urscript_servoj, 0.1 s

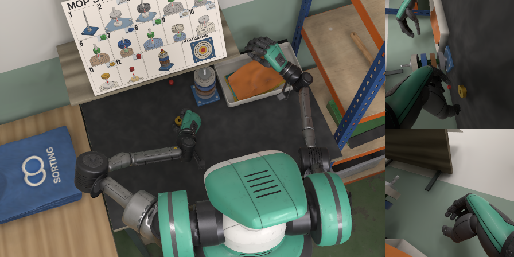R joints 46 5 5 46 115 -58 -104, 710 -119 134, 62 71 -34, 27 21 94, 20, tips 15 29 124, 21 64 125, 4 65 125, -12 64 122, -28 67 109. L joints 90 51 -117 123 1 -63 41, 509 159 45, 59 48 -65, -64 77 -1, 35, tips 15 -13 124, 15 -81 125, 6 -43 74, -10 -40 66, -21 -39 59. Torso joints 248. Base. Camera -278 143 1709, 41 -1 -91, -12 -99 -4
servoj([0.8048, 0.0887, 0.0852, 0.7945, 2.0049, -1.0050, -1.8153]) # right
rq_move(201) # right
set_thumb([0.015, 0.029, 0.124]) # right
set_index([0.021, 0.064, 0.125]) # right
set_middle([0.004, 0.065, 0.125]) # right
set_ring([-0.012, 0.064, 0.122]) # right
set_little([-0.028, 0.067, 0.109]) # right
servoj([1.5683, 0.8981, -2.0445, 2.1398, 0.0151, -1.0979, 0.7146]) # left
rq_move(163) # left
set_thumb([0.015, -0.013, 0.124]) # left
set_index([0.015, -0.081, 0.125]) # left
set_middle([0.006, -0.043, 0.074]) # left
set_ring([-0.010, -0.040, 0.066]) # left
set_little([-0.021, -0.039, 0.059]) # left
set_torso([0.248])
set_base([0.000, 0.000, 0.0000])

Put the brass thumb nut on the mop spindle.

set_thumb([0.015, 0.029, 0.125]) # right
set_ring([-0.012, 0.065, 0.122]) # right
servoj([1.5598, 0.8946, -2.0447, 2.1223, 0.0068, -1.0859, 0.7193]) # left
rq_move(164) # left
set_middle([0.006, -0.044, 0.074]) # left
set_little([-0.021, -0.040, 0.059]) # left
set_base([0.000, 0.000, -0.0003])
